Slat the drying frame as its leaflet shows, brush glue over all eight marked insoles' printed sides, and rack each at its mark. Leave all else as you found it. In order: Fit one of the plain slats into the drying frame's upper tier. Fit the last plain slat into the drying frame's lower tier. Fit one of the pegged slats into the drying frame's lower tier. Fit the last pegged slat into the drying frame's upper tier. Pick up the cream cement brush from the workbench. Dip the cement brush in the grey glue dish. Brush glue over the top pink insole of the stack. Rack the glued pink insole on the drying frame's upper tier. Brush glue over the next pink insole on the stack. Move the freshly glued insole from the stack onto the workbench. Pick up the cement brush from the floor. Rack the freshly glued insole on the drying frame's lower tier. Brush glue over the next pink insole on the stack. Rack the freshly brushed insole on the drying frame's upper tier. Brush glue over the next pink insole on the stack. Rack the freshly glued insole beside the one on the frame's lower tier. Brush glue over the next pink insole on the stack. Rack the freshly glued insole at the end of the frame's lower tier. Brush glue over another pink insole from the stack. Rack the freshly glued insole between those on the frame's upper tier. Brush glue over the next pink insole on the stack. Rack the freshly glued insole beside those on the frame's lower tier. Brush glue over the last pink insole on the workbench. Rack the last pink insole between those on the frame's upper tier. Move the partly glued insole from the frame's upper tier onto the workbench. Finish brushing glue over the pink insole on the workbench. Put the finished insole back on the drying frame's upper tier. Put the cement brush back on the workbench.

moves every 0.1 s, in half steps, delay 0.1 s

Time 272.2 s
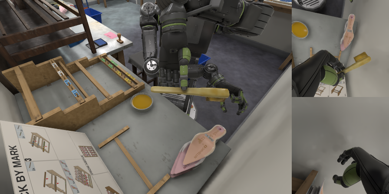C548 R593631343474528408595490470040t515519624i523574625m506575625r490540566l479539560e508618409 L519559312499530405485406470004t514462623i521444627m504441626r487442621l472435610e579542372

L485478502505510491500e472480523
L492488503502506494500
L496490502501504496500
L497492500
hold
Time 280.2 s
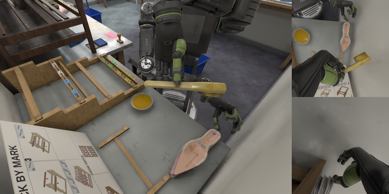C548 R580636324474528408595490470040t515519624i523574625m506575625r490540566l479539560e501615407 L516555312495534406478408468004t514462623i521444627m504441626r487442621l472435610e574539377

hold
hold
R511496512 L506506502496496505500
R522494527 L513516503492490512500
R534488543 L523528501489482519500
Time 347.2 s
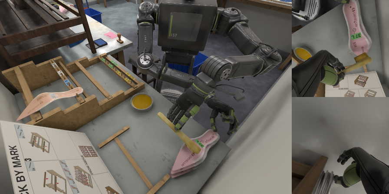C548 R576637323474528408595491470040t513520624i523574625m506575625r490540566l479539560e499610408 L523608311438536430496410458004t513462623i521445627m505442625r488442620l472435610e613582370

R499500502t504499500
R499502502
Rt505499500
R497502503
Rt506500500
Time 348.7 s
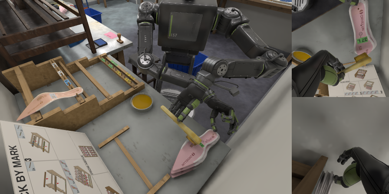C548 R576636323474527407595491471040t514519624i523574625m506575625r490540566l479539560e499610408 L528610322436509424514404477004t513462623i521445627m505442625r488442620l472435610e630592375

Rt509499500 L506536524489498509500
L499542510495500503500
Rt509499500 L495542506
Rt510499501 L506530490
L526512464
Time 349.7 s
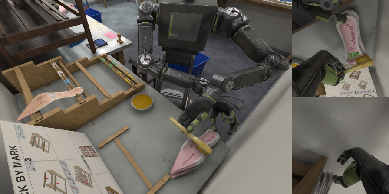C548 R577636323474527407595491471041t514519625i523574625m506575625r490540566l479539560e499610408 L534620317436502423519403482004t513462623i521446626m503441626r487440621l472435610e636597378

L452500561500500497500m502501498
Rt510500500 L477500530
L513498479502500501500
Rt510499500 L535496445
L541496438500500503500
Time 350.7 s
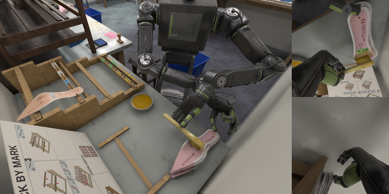C548 R576636323474527407595491471040t515519624i523574625m506575625r490540566l479539560e499610408 L528620323436503423518403481004t513462623i521446626m505441625r487440621l472435610e632599377

L495496466514500483500
L513492427520500480500
L517494419520500483500
L500494457515500486500
L473496519508500491500
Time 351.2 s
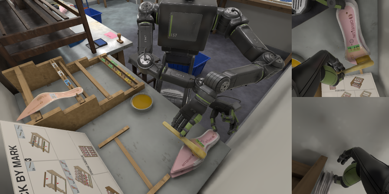C548 R577636323474527407595491471040t515519624i523574625m506575625r490540566l479539560e499610408 L529620309438524425504406467004t513462623i521446626m505441625r487440621l472435610e623590372

L456498557
L451500566503498497500
L474500530
Rt511499500 L510498477501500498500
L537498442503500500500
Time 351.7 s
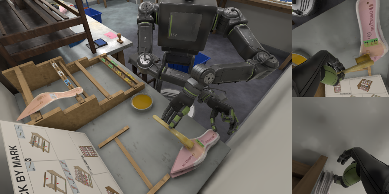C548 R576636323474527407595491471039t515520624i523574625m506575625r490540566l479539560e499610408 L522620317440527425501406465004t512462623i521446626m505441625r487440621l472435610e618590372

L545498433
L532498451
L513498479
R496506502
hold
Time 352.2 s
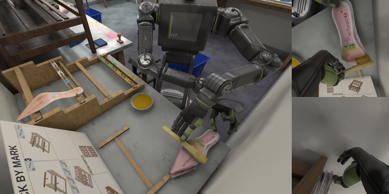C548 R577636323474527407595491471040t515519624i523574625m506575625r490540566l479539560e499610408 L529620306440528425501407464004t512462623i521446626m505441625r487440621l472435610e620589372

hold
hold
L478498528501500498500
L458498557
L449498567500500497500
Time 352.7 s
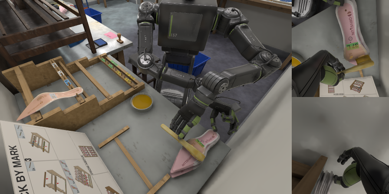C548 R577636323474527407595491471040t515519624i523574625m506575625r490540566l479539560e499610408 L525620312440529426500407464004t512463623i521446626m505441625r487440621l472435610e618589371

L455500554
L479502503505500494500
L505506451509500489500
L519506424509500489500
L519506429507500492500
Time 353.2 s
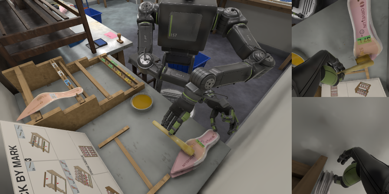C548 R576636323474527407595491471040t515519624i523574625m506575625r490540566l479539560e499610408 L522622309442536427494409459004t512463623i521446626m505442625r487440621l472435610e610587370

L506502466
Rt510499501 L492500503
L486498522498498499500
L487498521
L496498505
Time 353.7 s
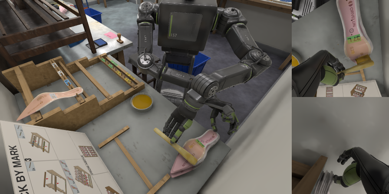C548 R577636323474527407595491471040t515519625i523574625m506575625r490540566l479539560e499610408 L521622307444538427492409459004t512463623i521446626m505442625r487440621l472435610e607587370

L508500488
L513498479
Rt509499500 L510498485
L487498515
L466500545m499500501
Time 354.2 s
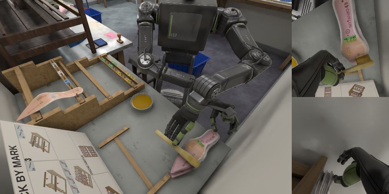C548 R577636323474527407595491471040t515519625i523574625m506575625r490540566l479539560e499610408 L522622305444538427492409459004t512463623i521446626m505442625r487440621l472435610e607587370

L455500561
Rt509499500 L460500555m498501502e489496501
L491500511
L524498463m500501499
L541500440m502501498
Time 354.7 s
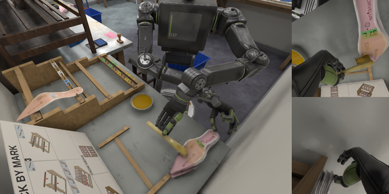C548 R576636323474527407595491471039t515520624i523574625m506575625r490540566l479539560e499610408 L517623310444538427492409459004t512463623i521446626m503442627r487440621l472435610e606586370

L536500447
L506498490
Rt509499500 L471498536
L453500560
L458502554
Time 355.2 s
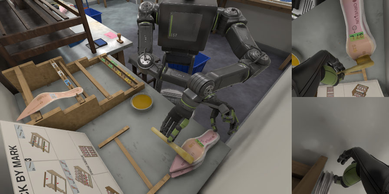C548 R577636323474527407595491471040t514520624i523574625m506575625r490540566l479539560e499610408 L516623311444538427492409459004t512463623i521446626m505442625r487440621l472435610e605586370

L484506510500500497500
Rt508498500 L509512463500502497500
L519514439498502499500
L515516444497502497500
L495510482
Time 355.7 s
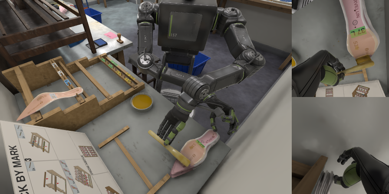C548 R577636323474527407595491471041t514519624i523574625m506575625r490540566l479539560e499610408 L517627303444539427489409460004t512463623i521446626m505442625r487439621l472435610e600587371

L477502520
Rt509499501 L469500542
L473500537
Rt509499501 L491500508
L514500475
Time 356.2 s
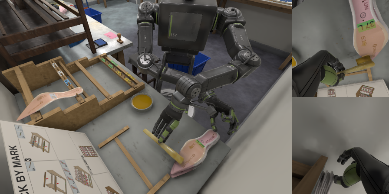C548 R576636323474527407595491471040t514519624i523574625m506575625r490540566l479539560e499610408 L511627308444538427489409461004t512463623i521447626m505442625r487439621l472435610e598587371

L524500460500500500500
L522500466
L499502489498500499500
L480506511
L480504514498500499500
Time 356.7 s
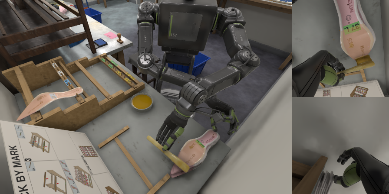C548 R577636323474527407595491471040t514519625i523574625m506575625r490540566l479539560e499610408 L513628303444538427488409461004t512463623i521447626m505442625r487439621l472435610e596587371

L492500506
hold
hold
L484502510500500500500
Rt509499500 L471508515498502499500
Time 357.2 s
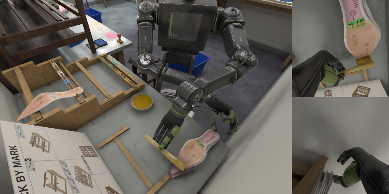C548 R577636323474527407595491471040t514519625i523574625m506575625r490540566l479539560e499610408 L511629304444538427487408462004t512463623i521447626m505442625r487439621l472435610e594587371

L483506501
L506502484
L515500476
L514500478
L501500496
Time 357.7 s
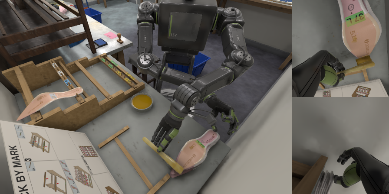C548 R577636323474527407595491471040t514519624i523574625m506575625r490540566l479539560e499610408 L511630300444538427486408462004t512463623i521447626m505442625r487439621l472435610e591587372

L487500515
L482500524498500499500
L484500521
L495500506
L508500488
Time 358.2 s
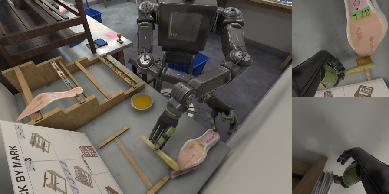C548 R576636323474527407595491471040t514520624i523574625m506575625r490540566l479539560e499610408 L508631303444538427486408463004t512463623i521447626m505442625r487439621l472435610e590587372

L514498478
L513494479
L501474493
L492454506
L498450511499492504500m499500500
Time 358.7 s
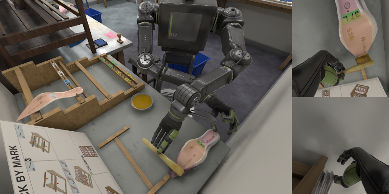C548 R576636323474527407595491471040t514519624i523574625m506575625r490540566l479539560e499610408 L509626300444538427486408463004t513462623i521445626m505442625r488441621l472435610e590585372

L514456512495482509500i499509497r500501500
Rt509498500 L525460511494476513500t501489496
L529464512494472516500
L529472512494468516500
L526480512492466515500r500502499
